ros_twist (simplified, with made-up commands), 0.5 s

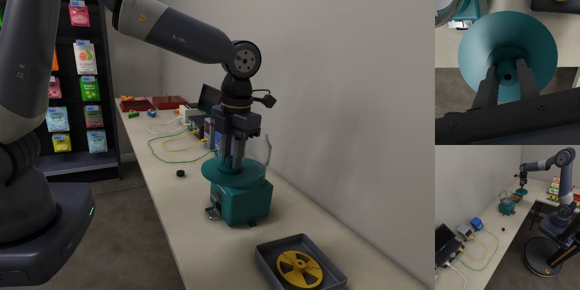R 531 35 264, 0 1 -100, 59 -81 -1, 26. Camera 439 -480 518, 10 92 -39, 99 -9 5

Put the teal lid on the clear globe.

twist: {linear: {x: 0.052, y: 0.125, z: 0.186}, angular: {x: -0.01, y: 0.00, z: 0.19}}
gripper: {position: 0.018}
